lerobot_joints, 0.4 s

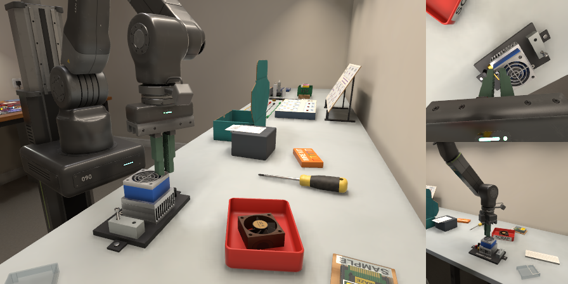R joints 0 33 101 0 46 -167, 478 -65 896, -1 0 -100, -22 -97 0, 9. Torso joints 438. Camera 853 -383 1089, -60 75 -29, 78 62 -1
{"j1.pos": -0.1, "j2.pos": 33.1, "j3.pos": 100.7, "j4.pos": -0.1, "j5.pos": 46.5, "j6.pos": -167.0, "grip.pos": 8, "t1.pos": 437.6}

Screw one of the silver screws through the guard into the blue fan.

{"j1.pos": 0.0, "j2.pos": 33.1, "j3.pos": 100.6, "j4.pos": 0.0, "j5.pos": 46.6, "j6.pos": -162.1, "grip.pos": 0, "t1.pos": 437.7}
